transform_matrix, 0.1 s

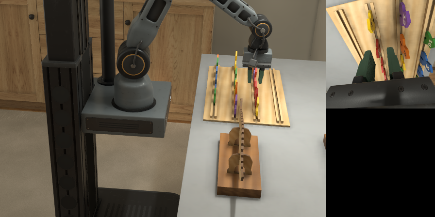R 479 48 139, 1 0 -100, -100 3 -1, 26. Base. Camera 299 -1675 888, -7 89 -46, 100 9 2
matrix: -0.032 -0.999 0.007 0.479 -1.000 0.032 -0.002 0.048 0.001 -0.007 -1.000 0.139; gripper: 0.026
base: 0.000 0.000 0.000

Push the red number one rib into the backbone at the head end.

matrix: -0.031 -0.999 0.006 0.488 -0.999 0.032 0.005 0.101 -0.005 -0.006 -1.000 0.131
